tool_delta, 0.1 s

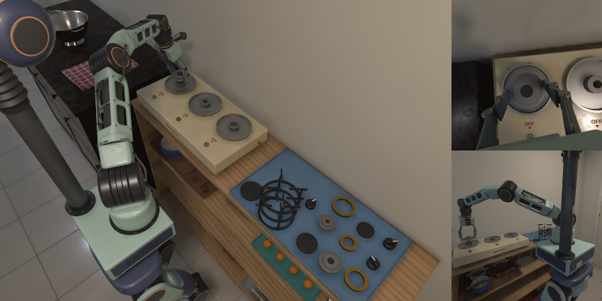R -204 833 1183, 18 96 23, 78 0 -63, 82. Base. Camera 980, 1 76 65, 100 -1 0

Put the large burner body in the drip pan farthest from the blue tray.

R500496501500500500491 B500500500
